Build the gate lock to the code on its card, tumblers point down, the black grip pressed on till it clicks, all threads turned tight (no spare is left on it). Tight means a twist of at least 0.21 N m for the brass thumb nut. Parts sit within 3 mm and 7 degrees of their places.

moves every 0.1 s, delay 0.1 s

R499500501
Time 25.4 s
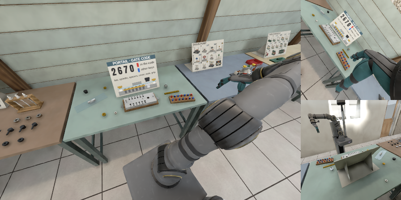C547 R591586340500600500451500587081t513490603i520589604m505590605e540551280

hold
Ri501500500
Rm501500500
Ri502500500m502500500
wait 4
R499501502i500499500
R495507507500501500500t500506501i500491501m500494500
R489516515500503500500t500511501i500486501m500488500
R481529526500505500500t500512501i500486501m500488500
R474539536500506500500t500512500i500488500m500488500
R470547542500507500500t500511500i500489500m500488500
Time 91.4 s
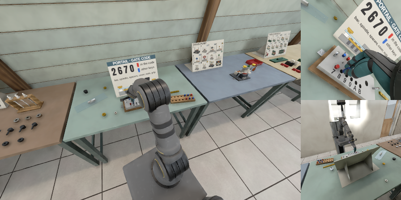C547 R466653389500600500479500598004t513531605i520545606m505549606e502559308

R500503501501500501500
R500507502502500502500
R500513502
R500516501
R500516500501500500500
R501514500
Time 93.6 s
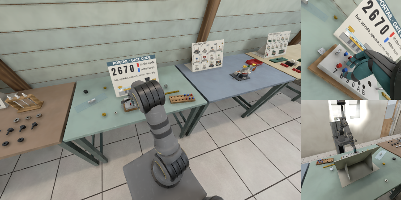C547 R468656390499600502479498598024t512522604i520558605m505558605e502559308

R564486516499508500500
R571493517499510500500
R574497518499510500500
R574499518499509500500
R575499518500509500500
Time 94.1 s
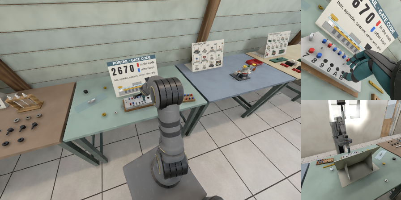C548 R493651396499600502488498599024t512521604i520558606m505558605e516557310

R575500518500509500500
R575500517500509499500
R575500518499509499500
R575499517499509499500
R575499518499509500500
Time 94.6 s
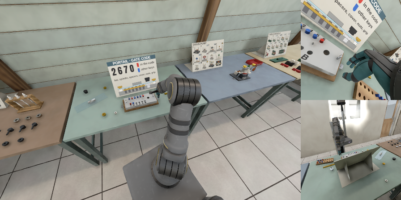C547 R521651402500600501500499600024t512521604i520558606m505558605e530560312

R575499518500509500500
R575500518500508500500
R575501518500508500500e538522506
R575502517500510500500e536525508
R574504517500511500500
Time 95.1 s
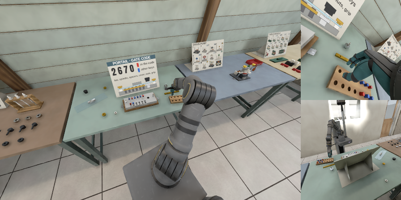C548 R551651409500600500512500599024t512521604i520558606m505558605e545567315

R568510516500509499500
R559517514500506499500
R542521510
R526520506
R512514503
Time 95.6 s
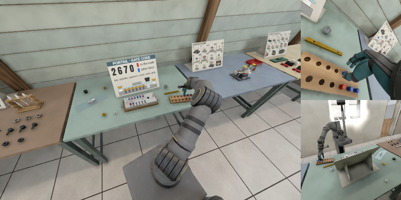C548 R574657414500600499521501598024t512521604i520558606m505558605e554579319

hold
hold
hold
hold
R499500500
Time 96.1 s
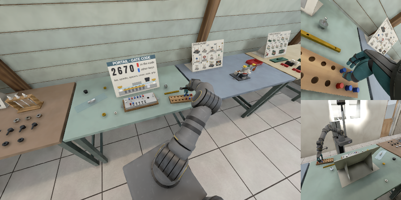C548 R576659415500600500521500598024t512521604i520558606m505558605e555580320

hold
R498500500
hold
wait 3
R499508500500501500500t500505500i500494500m500495500
R499514500
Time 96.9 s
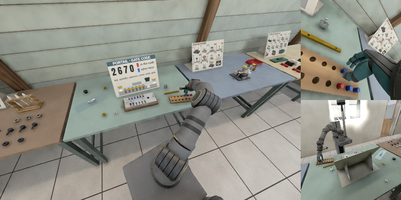C548 R576659415500600500521500598023t512522604i520557606m505557605e555580320

R499515500500501501500i500493499
Rt500504500i500493499m501495500
Rt500504500i500494500m501495500
Rt500504500m500495500
Rt500504500i500495500m500495500
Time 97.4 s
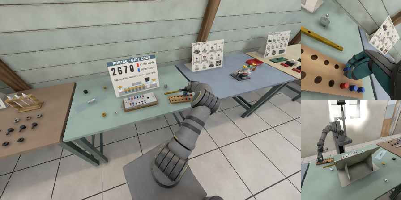C548 R576663415499600500522500598008t513528604i520547606m506550605e555582321

Rt500500499i500495500m500499500
R499494500t500504499i499498499m500498499
R498486499t501506498
R493473498i499499499m500497499
R485463496
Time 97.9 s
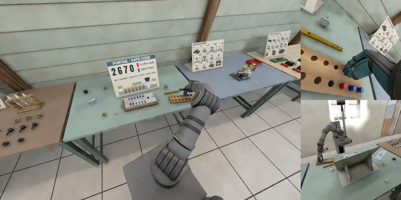C548 R575660415499600500522500597005t513529604i520546605m506549605e554580320

R468462493500497500500t500504499i500497499
R451467489500494500500
R437478485500492500500
R430488484500490500500
R427495483500490500500t500505499m499496498
